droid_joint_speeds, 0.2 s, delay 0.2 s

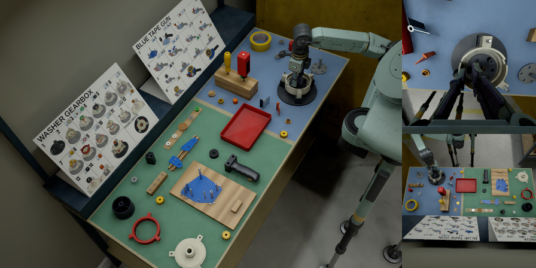R joints 92 109 -67 116 -63 100 27, 563 -187 93, 0 1 -100, 7 -100 -1, 13. Torso joints 570. Base. Camera 131 943 1343, 40 -44 -80, -82 -56 -10

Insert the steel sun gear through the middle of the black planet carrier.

[0.00, 0.00, 0.00, 0.00, 0.00, 0.00, 0.00, 0.89, 0.000, 0.000, 0.000, 0.00]
